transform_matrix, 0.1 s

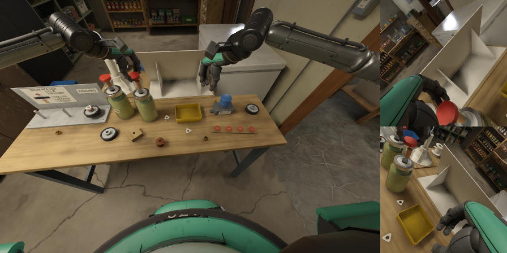R 516 -119 264, 0 1 -100, 89 45 0, 21, tips 15 29 124, 24 65 126, 6 65 125, -10 40 66, -21 39 59. L 611 168 265, 13 -5 -99, -93 35 -14, 36, tips 14 -19 124, 24 -70 125, 6 -71 125, -10 -43 56, -22 -42 51. Base. Camera 119 -7 555, 59 -7 -81, -10 -99 1
right matrix: -0.452 0.892 -0.004 0.516 0.892 0.452 0.008 -0.119 0.009 0.000 -1.000 0.264; gripper: 0.021; thumb: 0.015 0.029 0.124; index: 0.024 0.065 0.126; middle: 0.006 0.065 0.125; ring: -0.010 0.040 0.066; little: -0.021 0.039 0.059
left matrix: -0.353 -0.927 0.128 0.611 -0.936 0.349 -0.052 0.168 0.004 -0.138 -0.990 0.265; gripper: 0.036; thumb: 0.014 -0.019 0.124; index: 0.024 -0.070 0.125; middle: 0.006 -0.071 0.125; ring: -0.010 -0.043 0.056; little: -0.022 -0.042 0.051
base: 0.000 0.000 0.000

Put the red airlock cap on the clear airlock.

right matrix: -0.452 0.892 -0.005 0.516 0.892 0.452 0.008 -0.120 0.010 -0.001 -1.000 0.264; thumb: 0.015 0.028 0.124; little: -0.021 0.039 0.060
left matrix: -0.353 -0.927 0.128 0.611 -0.936 0.350 -0.051 0.168 0.003 -0.138 -0.990 0.264; gripper: 0.022; thumb: 0.017 -0.040 0.119; index: 0.023 -0.060 0.123; middle: 0.005 -0.061 0.122; ring: -0.011 -0.042 0.056; little: -0.021 -0.041 0.051
